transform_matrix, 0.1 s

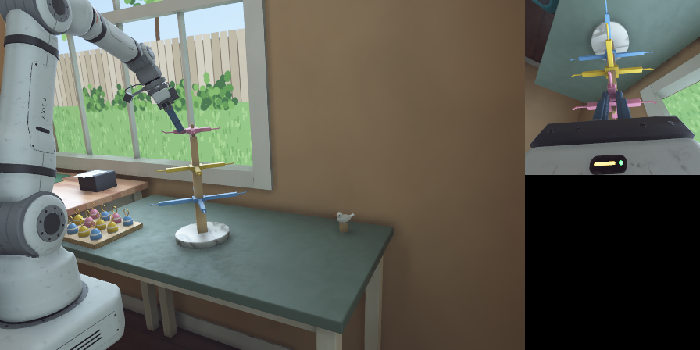R 592 84 369, 28 -29 -92, 71 70 0, 13. Camera -278 -691 487, 84 48 -24, 48 -88 -5
matrix: -0.643 0.712 0.281 0.592 0.652 0.702 -0.287 0.084 -0.402 -0.001 -0.916 0.369; gripper: 0.013

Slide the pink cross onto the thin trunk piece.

matrix: -0.643 0.712 0.282 0.592 0.651 0.702 -0.287 0.084 -0.402 -0.001 -0.915 0.364; gripper: 0.008
